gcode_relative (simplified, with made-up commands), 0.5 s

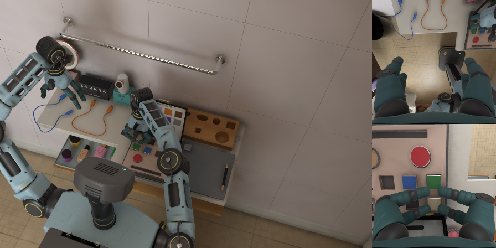R 487 82 32, -26 -1 -97, -4 100 0, 11, tips 19 -13 108, 19 14 108, -19 14 108, -19 -14 108. L 393 310 321, 0 0 -100, 0 -100 0, 112, tips 19 66 131, 19 -66 131, -19 -66 131, -19 66 131. Base. Camera -403 -338 1525, 57 15 -81, 32 -94 6

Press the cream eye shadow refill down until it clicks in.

T1 G91 G1 X-0.3 Y-0.4 Z-17.9 A0.0 B0.0 C0.0 S5.5
T1 M100 (thumb) 0.0 0.2 -0.9
T1 M100 (index) 0.0 -1.5 -1.9
T1 M100 (middle) 0.0 -1.9 -1.9
T1 M100 (ring) 0.0 1.9 -1.9
